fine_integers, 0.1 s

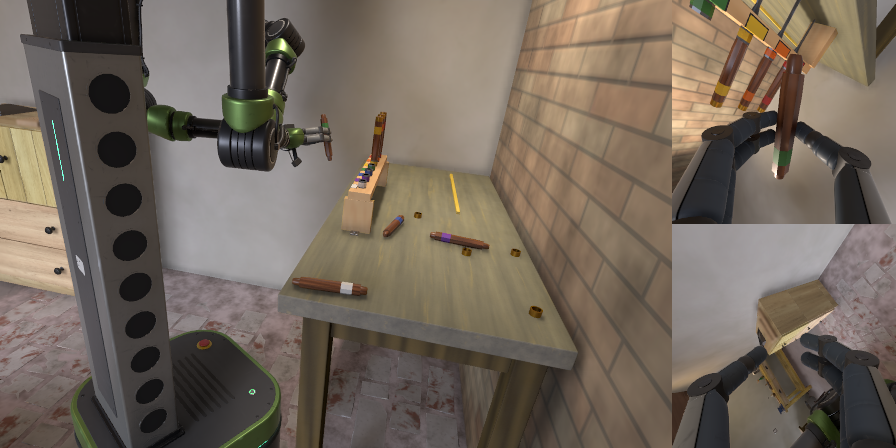R 340 187 1132, 4 84 -54, -22 -52 -83, 36, tips 0 -27 146, 12 26 147, -12 26 146. L 524 9 933, 96 -27 0, 24 86 -45, 15, tips 0 18 145, 12 -14 145, -12 -14 145. Base. Camera -362 -863 1181, 68 61 -39, 69 -72 8
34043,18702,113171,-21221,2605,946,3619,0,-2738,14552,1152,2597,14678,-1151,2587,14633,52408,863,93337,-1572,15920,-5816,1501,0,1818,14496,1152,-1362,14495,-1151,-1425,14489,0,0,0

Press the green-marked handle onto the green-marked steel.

34042,18696,113174,-21214,2603,946,3593,0,-2710,14546,1151,2613,14602,-1152,2663,14681,53673,-5418,95197,959,15724,-5451,0,0,-139,13697,1151,332,13704,-1152,134,13832,-13,10,1
